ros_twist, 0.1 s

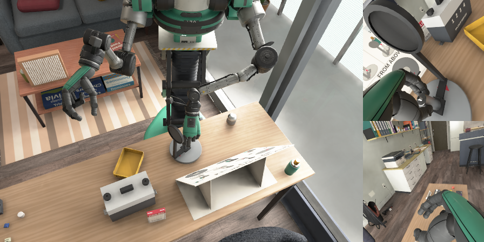R 622 -348 495, 69 30 -66, 41 -91 1, 27, tips 15 26 125, 24 67 126, 7 68 126, -10 40 66, -21 39 59. L 460 -22 84, -1 0 -100, -100 9 1, 18, tips 16 -30 125, 24 -63 125, 6 -63 125, -10 -41 58, -21 -40 52. Base. Camera 1107 -125 1109, -59 7 -80, 5 100 4

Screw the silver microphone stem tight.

right_twist: {linear: {x: 0.000, y: 0.000, z: 0.000}, angular: {x: 0.00, y: 0.00, z: 0.00}}
right_gripper: {position: 0.028}
right_thumb: {thumb_x: 0.000, thumb_y: 0.000, thumb_z: 0.000}
right_index: {index_x: 0.000, index_y: 0.000, index_z: 0.000}
right_middle: {middle_x: 0.000, middle_y: 0.000, middle_z: 0.000}
right_ring: {ring_x: 0.000, ring_y: 0.000, ring_z: 0.000}
right_little: {little_x: 0.000, little_y: 0.000, little_z: 0.000}
left_twist: {linear: {x: -0.002, y: 0.003, z: 0.000}, angular: {x: 0.05, y: 0.04, z: -1.96}}
left_gripper: {position: 0.003}
left_thumb: {thumb_x: 0.000, thumb_y: 0.000, thumb_z: 0.000}
left_index: {index_x: 0.000, index_y: 0.000, index_z: 0.000}
left_middle: {middle_x: 0.000, middle_y: 0.000, middle_z: 0.000}
left_ring: {ring_x: 0.000, ring_y: 0.000, ring_z: 0.000}
left_little: {little_x: 0.000, little_y: 0.000, little_z: 0.000}
cmd_vel: {linear: {x: 0.000, y: 0.000}, angular: {z: 0.00}}
